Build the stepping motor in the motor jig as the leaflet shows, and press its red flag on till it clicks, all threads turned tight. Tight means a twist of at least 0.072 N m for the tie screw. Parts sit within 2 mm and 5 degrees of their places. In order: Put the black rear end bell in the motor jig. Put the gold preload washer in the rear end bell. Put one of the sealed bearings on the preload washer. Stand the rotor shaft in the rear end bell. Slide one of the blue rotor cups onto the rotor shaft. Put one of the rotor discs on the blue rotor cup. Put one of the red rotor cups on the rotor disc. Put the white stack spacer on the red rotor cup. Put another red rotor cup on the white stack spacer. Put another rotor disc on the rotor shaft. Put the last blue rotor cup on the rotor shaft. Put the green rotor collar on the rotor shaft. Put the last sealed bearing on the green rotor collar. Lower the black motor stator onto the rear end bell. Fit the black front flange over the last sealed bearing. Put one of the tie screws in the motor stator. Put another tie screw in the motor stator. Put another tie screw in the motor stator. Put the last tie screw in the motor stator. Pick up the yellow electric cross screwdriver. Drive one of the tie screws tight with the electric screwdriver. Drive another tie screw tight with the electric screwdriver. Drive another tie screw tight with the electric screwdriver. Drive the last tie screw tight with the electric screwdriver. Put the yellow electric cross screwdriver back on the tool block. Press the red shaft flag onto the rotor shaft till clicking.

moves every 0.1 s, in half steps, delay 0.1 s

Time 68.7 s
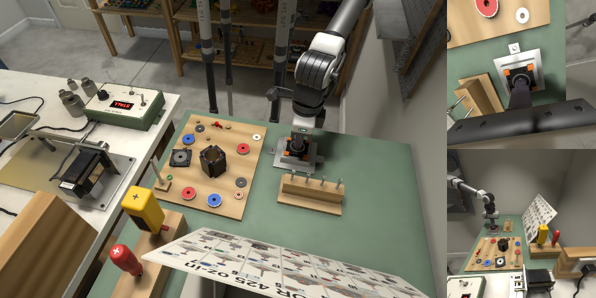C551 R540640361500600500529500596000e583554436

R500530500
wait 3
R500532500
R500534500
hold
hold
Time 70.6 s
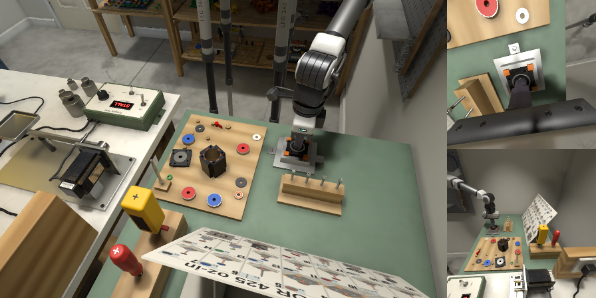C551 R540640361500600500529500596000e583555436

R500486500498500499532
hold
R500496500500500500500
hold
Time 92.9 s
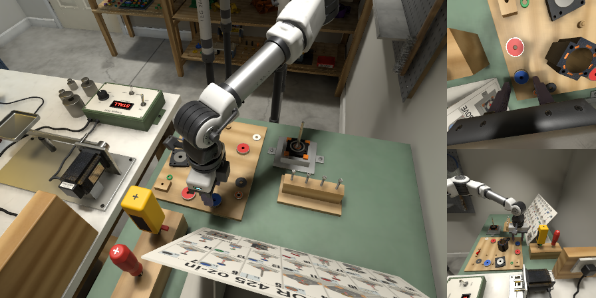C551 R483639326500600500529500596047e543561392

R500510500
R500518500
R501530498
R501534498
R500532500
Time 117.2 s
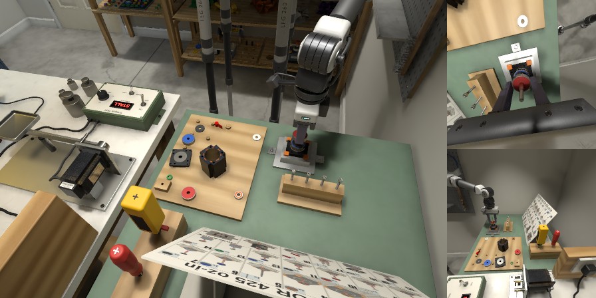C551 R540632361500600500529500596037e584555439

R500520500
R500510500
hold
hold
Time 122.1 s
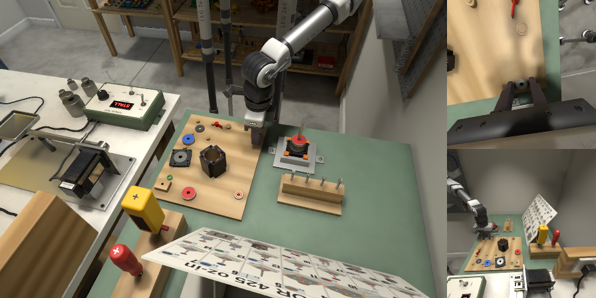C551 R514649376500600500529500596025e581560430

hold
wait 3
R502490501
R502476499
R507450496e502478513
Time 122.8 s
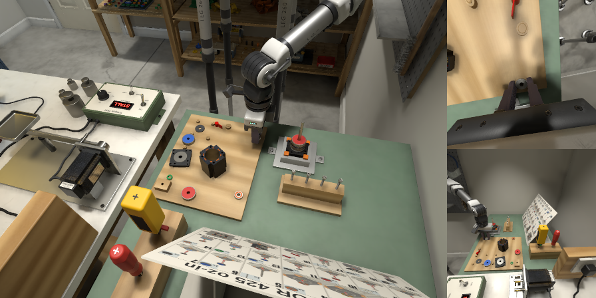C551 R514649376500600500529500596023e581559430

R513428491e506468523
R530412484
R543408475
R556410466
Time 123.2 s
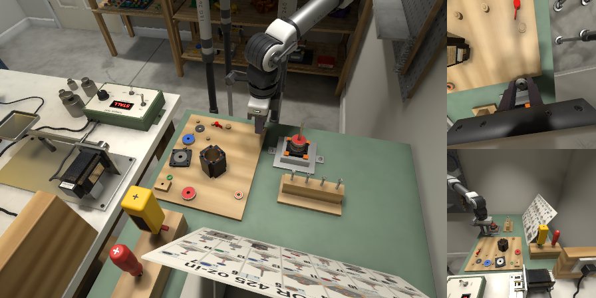C551 R517635374500600500529500596023e582553434

R563416462
R568428460
R568442460
R561466464
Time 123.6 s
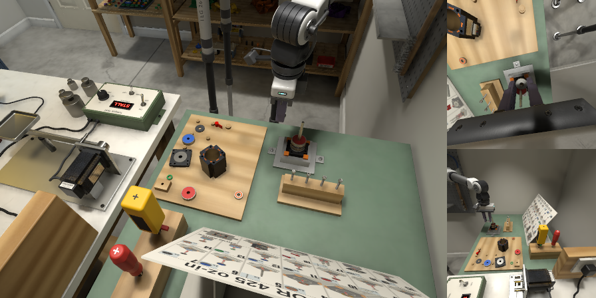C551 R530618367500600500529500596023e582546440

R548488471
R528508483
R511516493
R502514499
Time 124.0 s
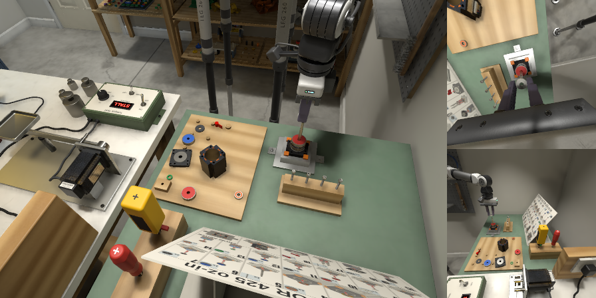C551 R539614361500600500529500596023e583546440

hold
hold
hold
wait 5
R501508498
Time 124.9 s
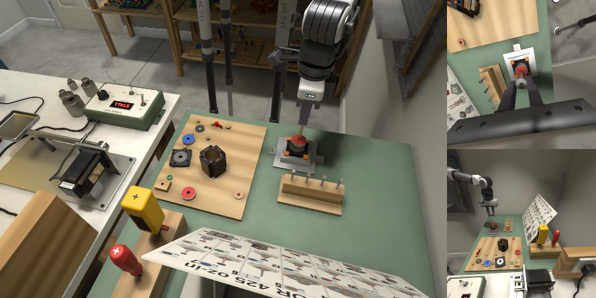C551 R540616361500600500529500596023e583547440

R501518498
R501532498
R500542500
R500552500
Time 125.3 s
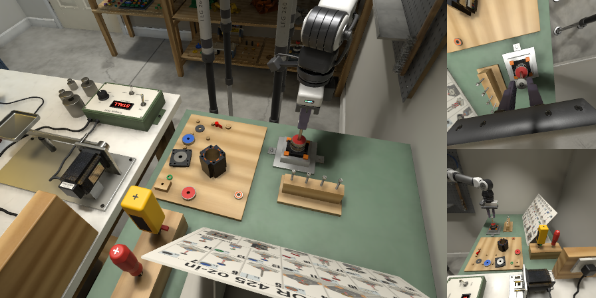C551 R540620360500600500529500596023e583549440

R500558500
R500554500
R500544500
R500530500
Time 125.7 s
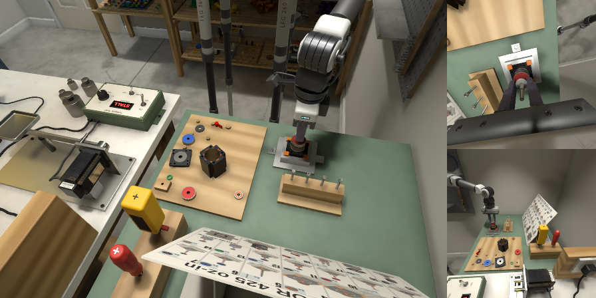C551 R540631361500600500529500596023e584554438

R500518500
R500508500
hold
hold
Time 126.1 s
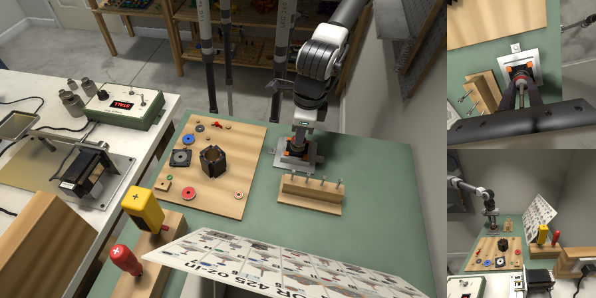C551 R540634360500600500529500596023e584556438

R500502500500500500510
R500502500500500500508
hold
hold
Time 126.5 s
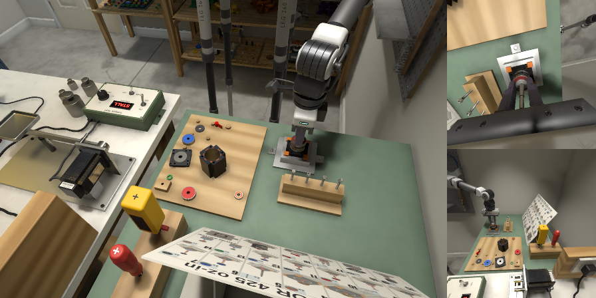C551 R540635361500600500529500596022e584556438

hold
hold
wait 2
R500490500
R500474500
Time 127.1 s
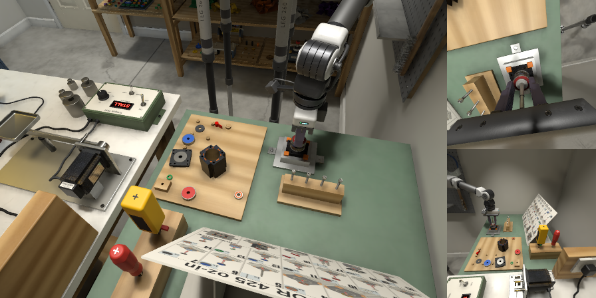C551 R540635361500600500529500596030e584556438

R500448500
R500430500
R500424500
R496432499500500500516
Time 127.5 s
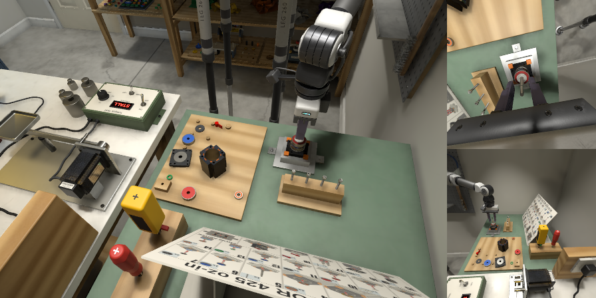C551 R540625361500600500529500596030e584552439

R476450491
R452470479
R424488467
R406500460
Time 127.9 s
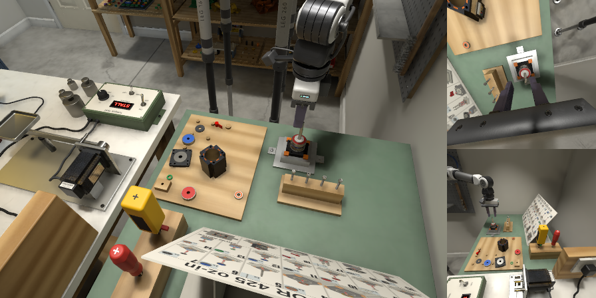C551 R535614359500600500529500596042e581546437

R396510457
R394516456498500499500
R394520456
R396524457
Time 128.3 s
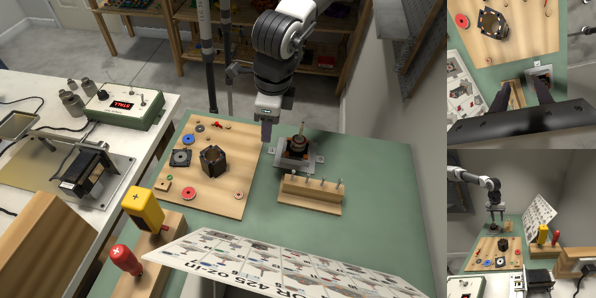C551 R515616351500600500529500596046e572547421

R396528457
R396532457
R398536457
R400538458
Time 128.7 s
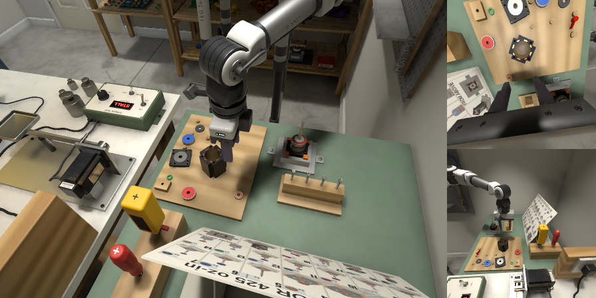C551 R493621342500600500529500596046e558550405

R405544461
R413550464
R431554471
R452552479
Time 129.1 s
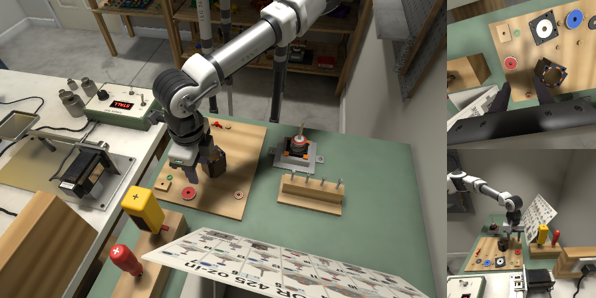C551 R474630334500600501529499596046e542557392

R476542489
R491528495
R500514500
R500504500
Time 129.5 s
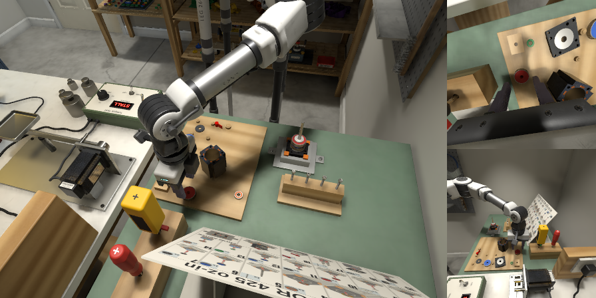C551 R467639331500600500529500596046e536562389

hold
hold
R500500500
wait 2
R500508500
R502518501
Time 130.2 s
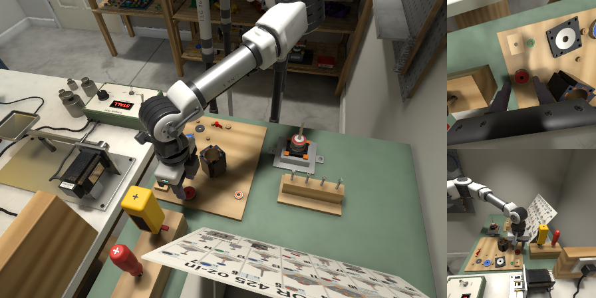C551 R467640331500600500529500596046e536563389

R502530501
R500536500
R499532502
R500520500
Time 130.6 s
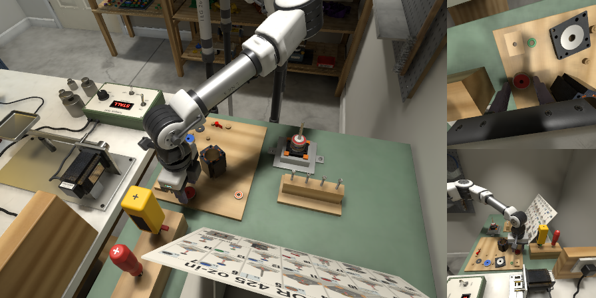C551 R467646331500600500529500596046e535565388

R500510500
hold
hold
R500498500500500500487
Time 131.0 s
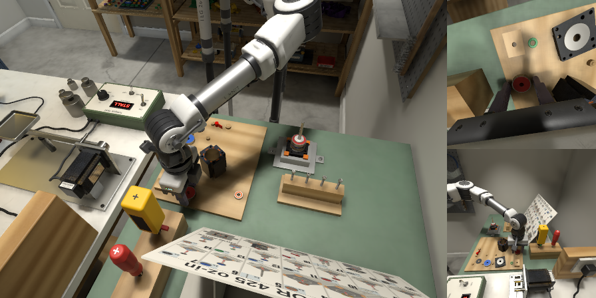C551 R467648332500600500529500596046e535567388

hold
hold
hold
hold
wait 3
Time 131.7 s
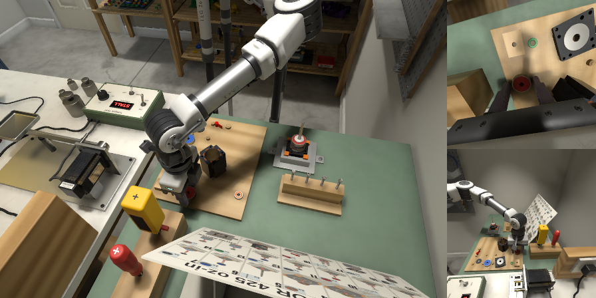C551 R467648332500600500529500596046e535567388

hold
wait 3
R500488500
R502472501
R510444503
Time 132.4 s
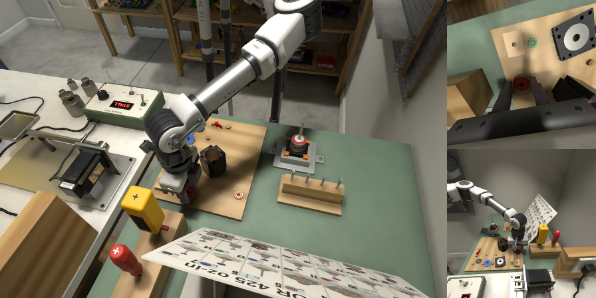C551 R467647332500600500529500596037e535566388

R521424508
R546414520
R571420529
R589432537
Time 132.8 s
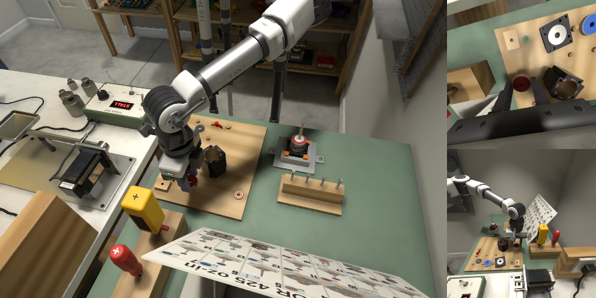C551 R472634333500600500529500596037e540558391

R596442541
R602452543
R604456543
R606464544
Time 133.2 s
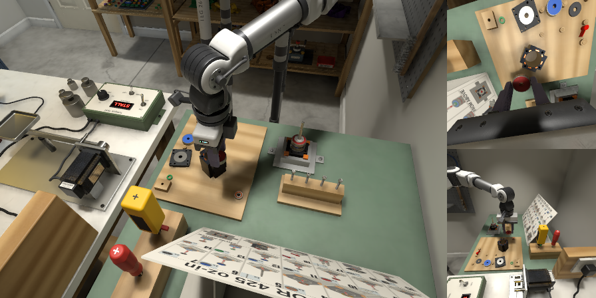C551 R491621341500600499529501596037e557550403

R606466544
R608472544
R610476545
R608482544
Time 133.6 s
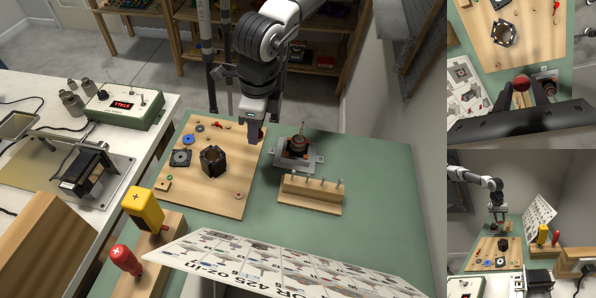C551 R513614350500600499529501596037e571546420

R604488543
R591498537
R574506530
R545514517
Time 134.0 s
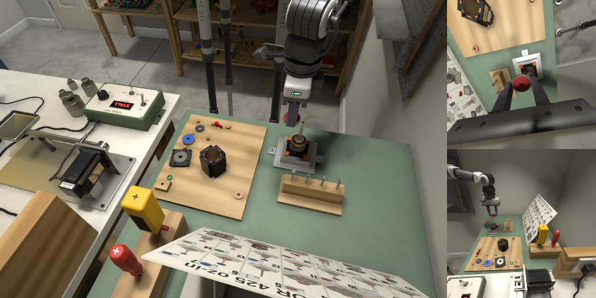C551 R534611358500600499529501596037e581545436

R521518508
hold
R502504501
hold
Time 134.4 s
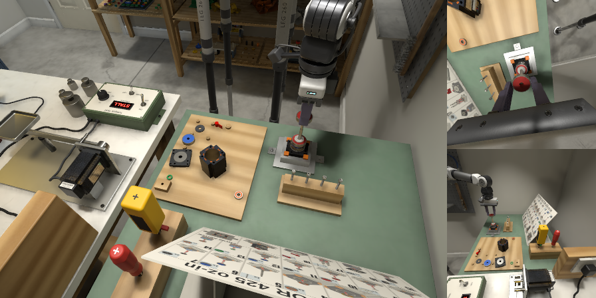C551 R540614361500600500529500596037e583547441

hold
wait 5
R498508499
R498518499
R498530499
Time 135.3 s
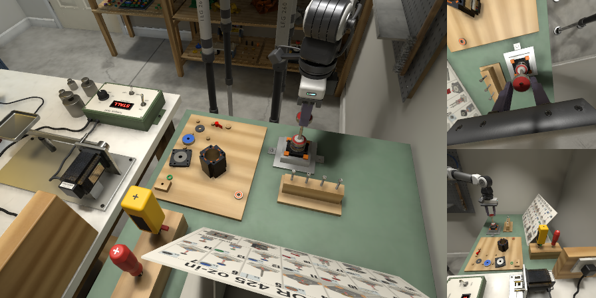C551 R540615361500600500529500596037e583547441

R500538500
R499548502
R499554502
R500550500
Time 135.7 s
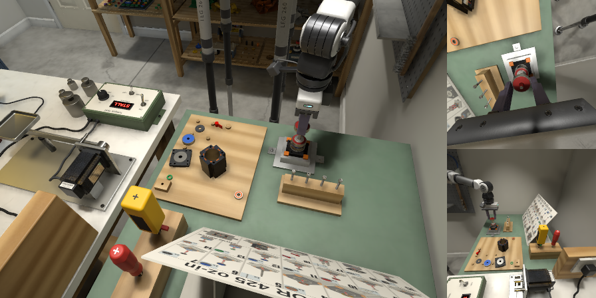C551 R540624361500600500529500596037e584551440

R500540500
R500528500
R500518500
R498508499
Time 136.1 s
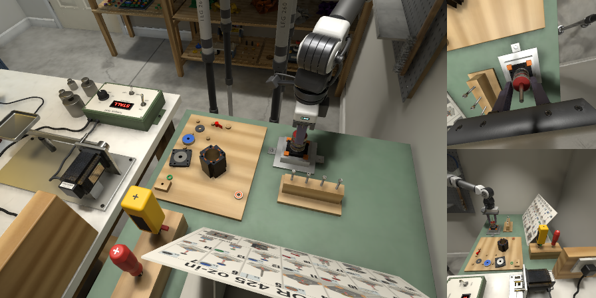C551 R540632361500600500529500596037e584555438

hold
hold
R500502500500500500510
R500502500500500500508
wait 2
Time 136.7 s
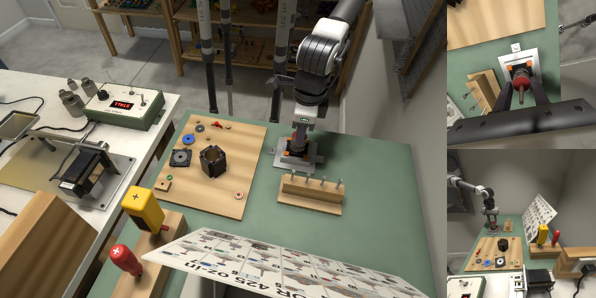C551 R540632361500600500529500596037e584555438

hold
hold
hold
hold
R500488500
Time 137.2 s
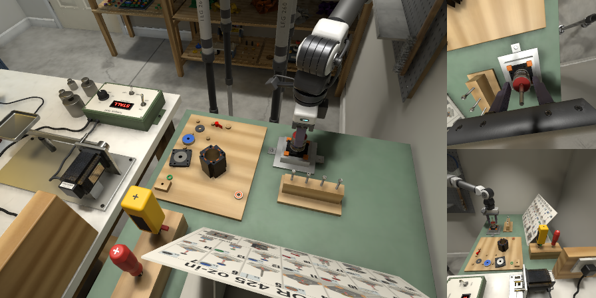C551 R540632361500600500529500596045e584555438

R500472500
R500446500
R500430500
R495430503502498501500
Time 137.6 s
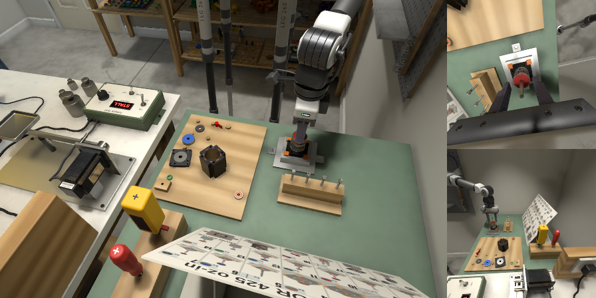C551 R540627361500600500529500596045e584553439

R486444506502492501494
R463468514500476500500
R434488524500460500500
R410506536500446500500
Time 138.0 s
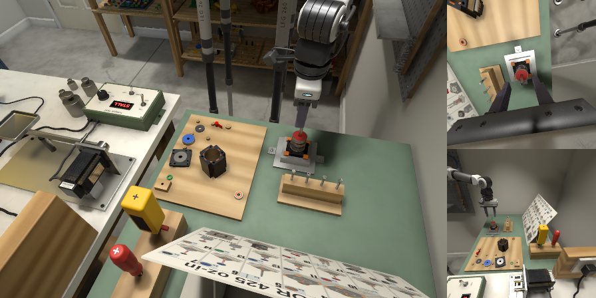C551 R537615362500600500522500598045e582546440

R396518540500438500500e488504469
R394528542500434500500e487514461
R392532541499434502500e477506451
R394534542500434500500e468490447
